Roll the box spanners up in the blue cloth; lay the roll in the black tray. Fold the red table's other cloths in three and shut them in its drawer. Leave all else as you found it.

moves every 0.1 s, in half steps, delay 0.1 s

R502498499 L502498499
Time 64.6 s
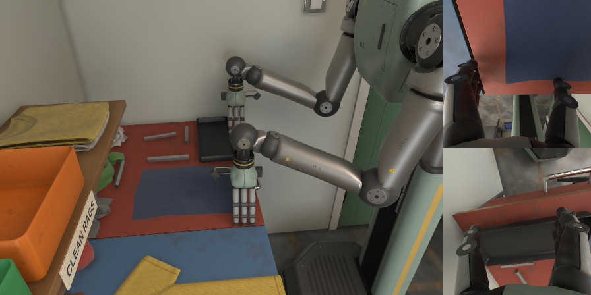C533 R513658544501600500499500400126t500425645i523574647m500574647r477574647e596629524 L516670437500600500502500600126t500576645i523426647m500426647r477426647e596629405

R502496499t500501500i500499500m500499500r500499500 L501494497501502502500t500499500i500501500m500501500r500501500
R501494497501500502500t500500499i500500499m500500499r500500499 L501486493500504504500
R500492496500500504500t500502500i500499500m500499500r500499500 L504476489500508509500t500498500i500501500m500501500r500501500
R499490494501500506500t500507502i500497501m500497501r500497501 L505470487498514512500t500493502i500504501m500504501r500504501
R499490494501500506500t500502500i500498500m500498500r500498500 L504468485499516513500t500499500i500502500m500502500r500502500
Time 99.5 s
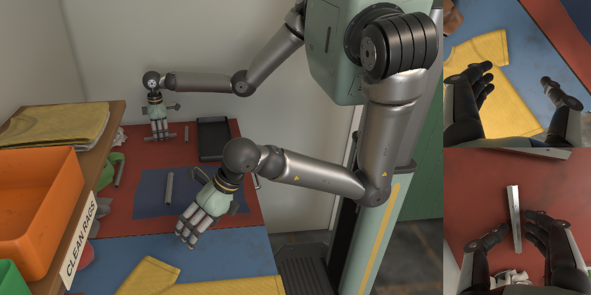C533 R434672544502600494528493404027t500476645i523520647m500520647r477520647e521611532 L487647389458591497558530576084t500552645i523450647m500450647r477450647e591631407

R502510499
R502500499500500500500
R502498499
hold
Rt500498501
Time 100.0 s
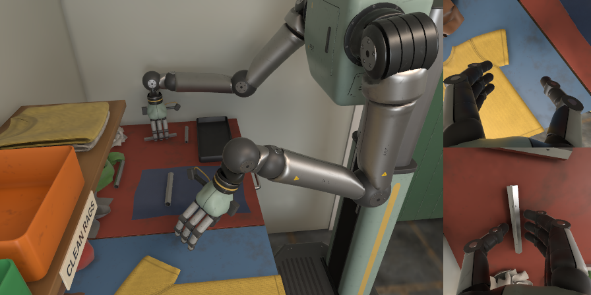C533 R434672544502600494527494404026t500476645i523520647m500520647r477520647e521611532 L487647389458591497558530576084t500552645i523450647m500450647r477450647e591631407

hold
R502500499
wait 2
Rt500499501
R502502499
Rt500502500i500498500m500497500r500498500
Rt500505500i500495500m500494500r500495500
Rt500506500i500495500
Ri500495500m500494500r500495500
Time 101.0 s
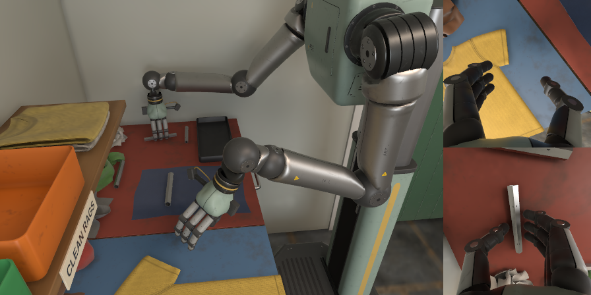C533 R434671544502600494527494404024t500477645i523518647m500518647r477518647e521611532 L487647389458591497558530576084t500552645i523450647m500450647r477450647e591631407

Rt500506500i500495500m500494500r500495500
Rt500506500i500495500m500494500r500495500
Rt500506500i500495500m500499500r500495500
Rt500501500i500499500m500500499r500495500
Rt500505498i500498499m500495498r500498499
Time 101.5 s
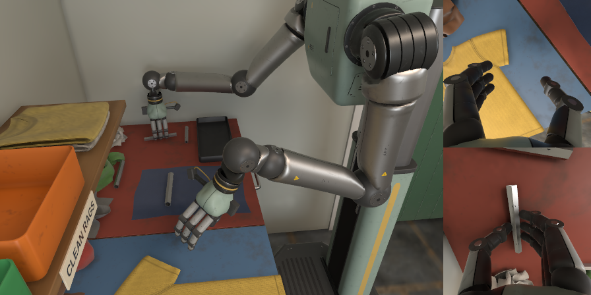C533 R434671544502600494527494404012t500482646i523512647m500513647r477512647e521611532 L487647389458591497558530576084t500552645i523450647m500450647r477450647e591631407

R504502499t500507497i500497498m500494498r500498498
Rt500508497i500496498r500497498
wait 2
Rt500505498i500498499m500497499r500498499
Rt500501500i500499500m500499500r500499500
Rt500499500i500501500m500501500r500501500
hold
Rt500499500i500501500m500501500r500501500
Rt500498500i500502500m500502500r500502500
Rt500497500i500503500m500503500r500503500
Rt500496500m500503500
Rt500496500m500502500
Rt500496501
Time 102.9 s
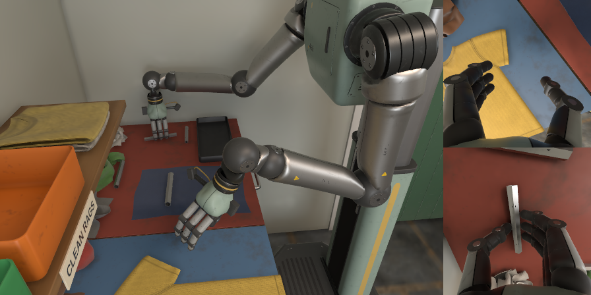C533 R434672544502600494528494404017t500481645i523515647m500515647r477515647e521611532 L487647389458591497558530576084t500552645i523450647m500450647r477450647e591631407

Rt500494501i500502500m500501500r500502500
Rt500492501i500505500m500505500r500504500
Rr500504500
hold
Rt500495501r500502500
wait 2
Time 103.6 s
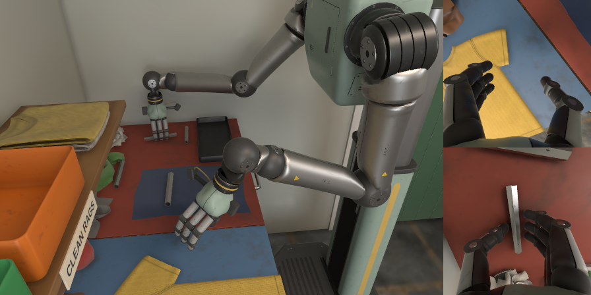C533 R434672544502600494528494404027t500476645i523520647m500520647r477520647e521611532 L487647389458591497558530576084t500552645i523450647m500450647r477450647e591631407

R502492499503500501500t500496501r500501500
R502484499t500495501i500501500m500501500r500501500
R501480497503500501500t500500499r500501500
R501478497504500501500t500503500i500502500m500502500r500502500
R502478499507500502500
R502480499505500503500t500503500r500501500
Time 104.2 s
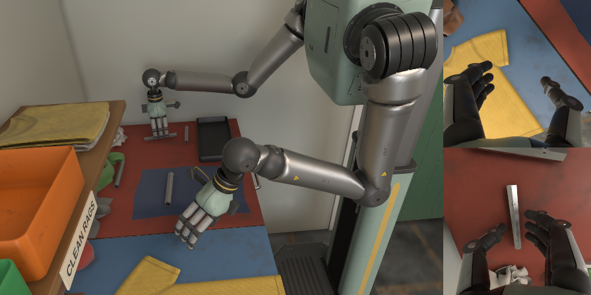C533 R434668544501600497528497404030t500474645i523521647m500521647r477521647e522612531 L487647389458591497558530576084t500552645i523450647m500450647r477450647e591631407

R502488499
hold
hold
Rt500498501i500504501m500502501r500504501
Rt500486504i500518503m500515503r500518503
Rt500470505i500545501m500533504r500546502
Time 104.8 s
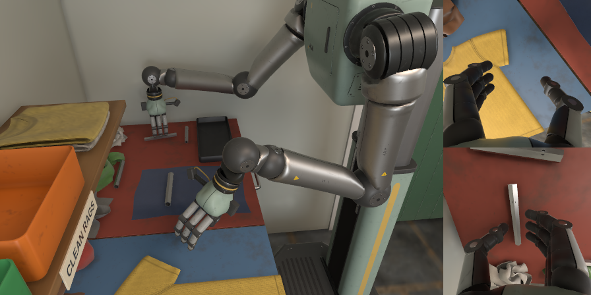C533 R434666544500600499528499404031t500475646i523524647m500523648r477524647e522612531 L487647389458591497558530576084t500552645i523450647m500450647r477450647e591631407

Rt500457501i500568487m500545500r500568487
Rt500460496i500561480m500538496r500561480
Rt500472495
Rt500485495r500517488
Ri500506495r500507494
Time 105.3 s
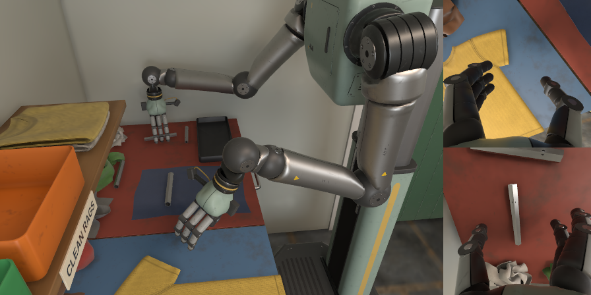C533 R434666544500600499528499404121t500431647i523595635m500570648r477596635e522612531 L487647389458591497558530576084t500552645i523450647m500450647r477450647e591631407

Ri500504497
Rt500501499m500497500
Rt500506500m500493500
Rt500509500m500490500
Rt500511500m500490500
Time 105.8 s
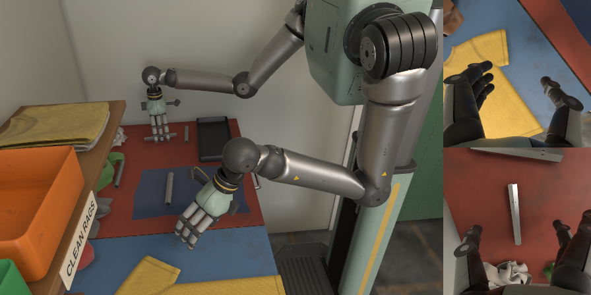C533 R434666544500600499528499404124t500428645i523603629m500570647r477603629e522612531 L487647389458591497558530576084t500552645i523450647m500450647r477450647e591631407

Rt500510500m500490500
Rt500508500m500490500
Rt500506500m500489500
Rt500506499m500489499
Rt500506499m500489498
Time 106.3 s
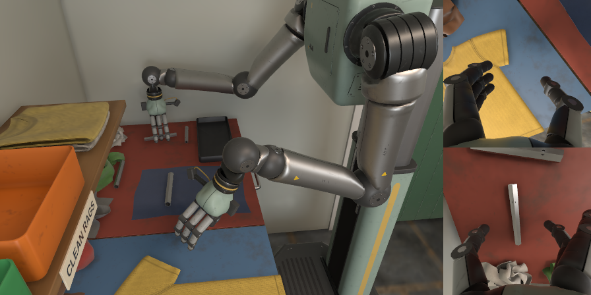C533 R434666544500600499528499404095t500441646i523603629m500554647r477603629e522612531 L487647389458591497558530576084t500552645i523450647m500450647r477450647e591631407

Rt500507499m500489494
Rt500508500m500489490
Rt500509500m500489487
Rt500509496m500490489
Rt500509493m500490493
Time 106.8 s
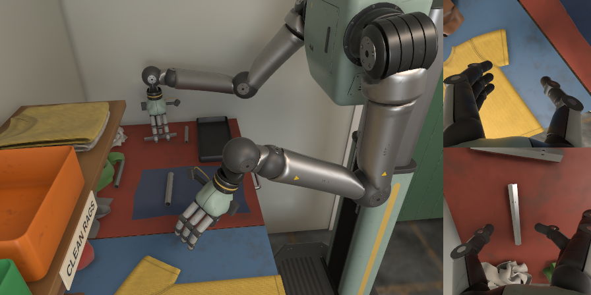C533 R434666544500600499528499404067t500450645i523603629m500535637r477603629e522612531 L487647389458591497558530576084t500552645i523450647m500450647r477450647e591631407

Rt500509490m500490497
Rt500509488m500494499
Rt500510489m500495500
Rt500509493m500497500
Rt500508497
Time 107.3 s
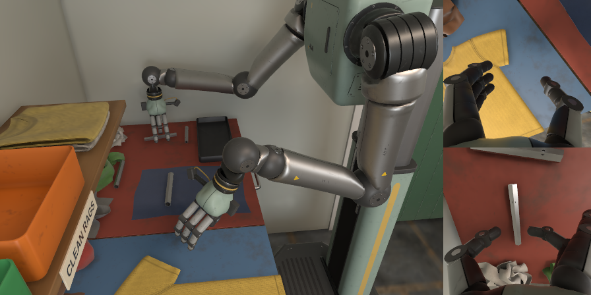C533 R434666544500600499528499404040t500466632i523603629m500524630r477603629e522612531 L487647389458591497558530576084t500552645i523450647m500450647r477450647e591631407

Rt500507500
Rt500506501
Rt500504500i500499501m500498499r500499501
Rt500505499i500496503m500494498r500496503
Rt500501500i500499500m500500501r500500501
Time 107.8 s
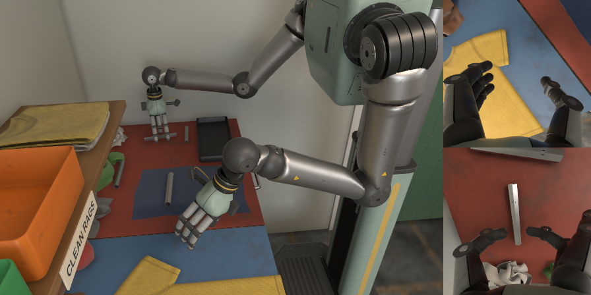C533 R434666544500600499528499404028t500475629i523603629m500521630r477603629e522612531 L487647389458591497558530576084t500552645i523450647m500450647r477450647e591631407

Rt500501500m500498500
Ri500503498m500503501
Ri500501500
Ri500501500
hold
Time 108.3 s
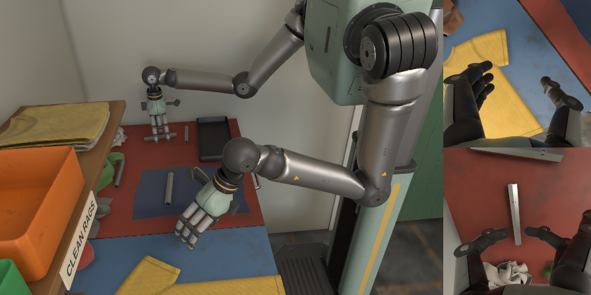C533 R434666544500600499528499404025t500477629i523603629m500520630r477602630e522612531 L487647389458591497558530576084t500552645i523450647m500450647r477450647e591631407

hold
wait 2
R502502499
R502506499502500499500
R503510501
R503514501
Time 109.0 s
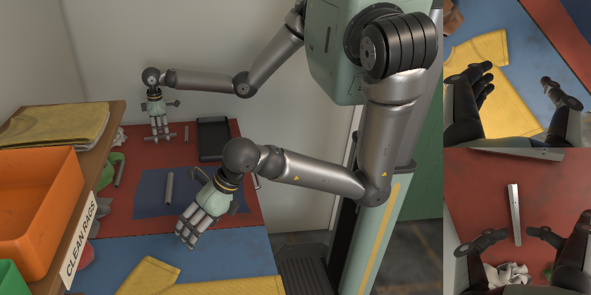C533 R434667544500600500528500404026t500477629i523602630m500521630r477602630e522612532 L487647389458591497558530576084t500552645i523450647m500450647r477450647e591631407

R504516501
R502514499
R502514499503498501500
R502514499
R503512501
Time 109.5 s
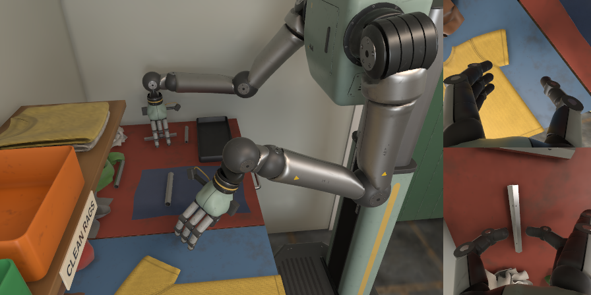C533 R434672544500600501528501404026t500477629i523602630m500521630r477602630e523612533 L487647389458591497558530576084t500552645i523450647m500450647r477450647e591631407

R503508501
hold
hold
R502498499
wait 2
R502500499
R502502499
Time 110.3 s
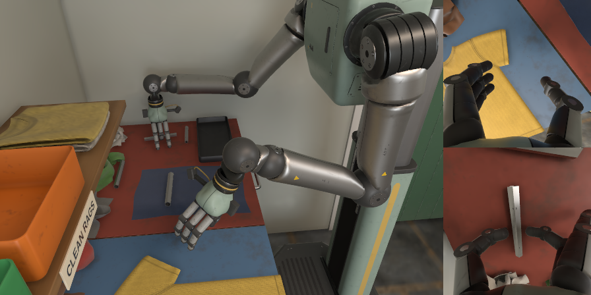C533 R434674544500600501528501404026t500477629i523602630m500521630r477602630e523612533 L487647389458591497558530576084t500552645i523450647m500450647r477450647e591631407

R502504499500502500500
R502504499
R502504499
R502504499
R501504497
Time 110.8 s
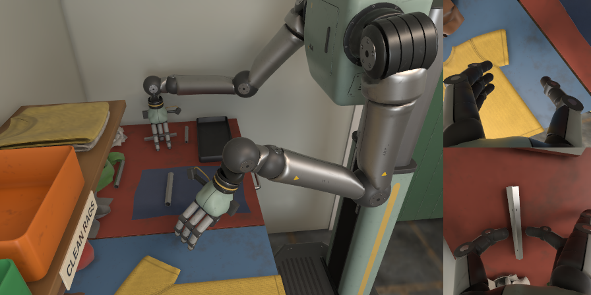C533 R434675544500600501528501404026t500477629i523602630m500521630r477602630e523612534 L487647389458591497558530576084t500552645i523450647m500450647r477450647e591631407

R501504497498500501500
R502504499
R502504499
R502498499
Rt500500501m500500501
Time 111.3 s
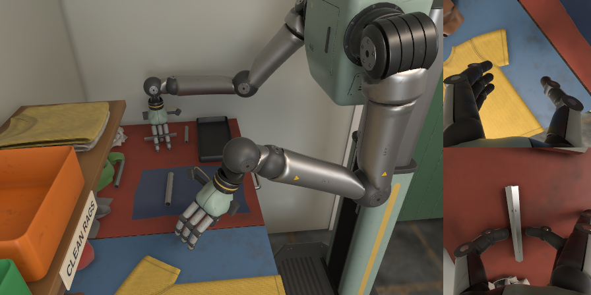C533 R434676544500600500527500404026t500477628i523602630m500521630r477602630e523612534 L487647389458591497558530576084t500552645i523450647m500450647r477450647e591631407

hold
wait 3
Rt500501500m500499500
Rt500504500m500496500
Rt500505500m500495500
Rm500495500
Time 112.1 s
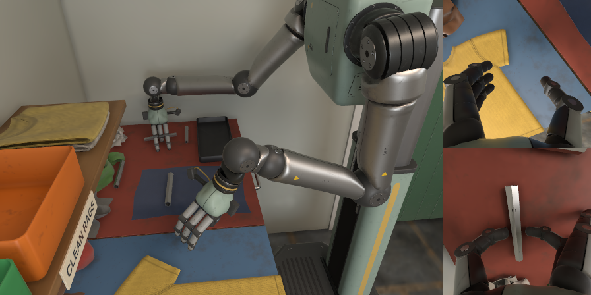C533 R434676544500600500527500404023t500479629i523602630m500519630r477602630e523612534 L487647389458591497558530576084t500552645i523450647m500450647r477450647e591631407

R504500499t500503500m500495500
Rt500503500m500495500
Rt500503500m500495500
R502500499t500499500m500499500
Rt500500499i500499501m500497498r500499501
Rt500502498i500496504m500494497r500495504
